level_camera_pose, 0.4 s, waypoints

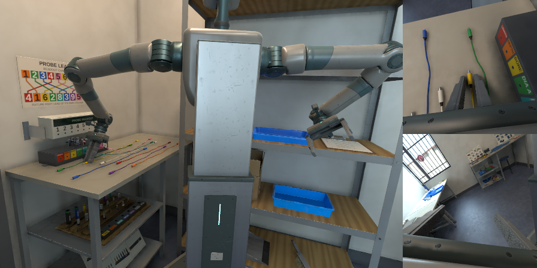R 508 188 803, -25 33 -91, -69 60 41, 128. L -620 419 1161, -21 87 -45, -91 0 41, 22. Base. Camera 1235, 1 20 98, 100 -4 0
R627547451475533409431560541128 L345605540479587455409500541022 B500500500

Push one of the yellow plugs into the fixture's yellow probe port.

L345605540479587454409500541000
